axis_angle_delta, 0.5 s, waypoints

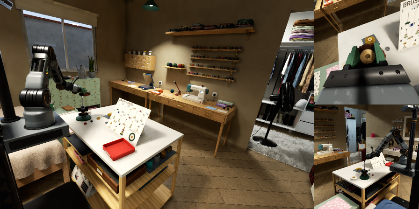R 454 316 1090, 92 -19 -35, -20 -98 0, 38. Base. Camera -70 -1037 1428, 72 62 -31, 67 -74 8

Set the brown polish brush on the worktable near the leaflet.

position: -0.2 -15.0 -13.4; rotation: 0.01 0.03 -1.00 17.0; gripper: 3.0
base: 0.0 0.0 0.0
